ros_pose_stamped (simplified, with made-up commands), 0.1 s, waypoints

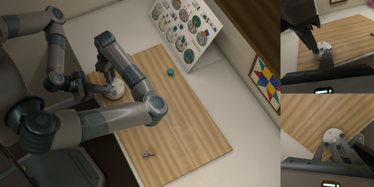R 485 23 72, 0 0 -100, -91 -41 0, 29. L 433 -23 72, 73 -32 -61, -39 -92 0, 0. Base. Camera 34 -846 1534, 30 42 -86, 80 -61 -2
right_pose: {position: {x: 0.4845, y: 0.0232, z: 0.0722}, orientation: {x: 0.841, y: -0.541, z: 0.000, w: 0.002}}
right_gripper: {position: 0.0288}
left_pose: {position: {x: 0.4328, y: -0.0231, z: 0.0723}, orientation: {x: 0.879, y: -0.180, z: 0.433, w: 0.091}}
left_gripper: {position: 0.0000}
base: {forward: 0.0000, left: 0.0000, turn_left: 0.000}

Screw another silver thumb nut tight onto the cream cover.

right_pose: {position: {x: 0.4858, y: 0.0231, z: 0.0726}, orientation: {x: 0.843, y: -0.539, z: -0.001, w: 0.005}}
right_gripper: {position: 0.0248}
left_pose: {position: {x: 0.4330, y: -0.0226, z: 0.0685}, orientation: {x: 0.881, y: -0.182, z: 0.428, w: 0.086}}
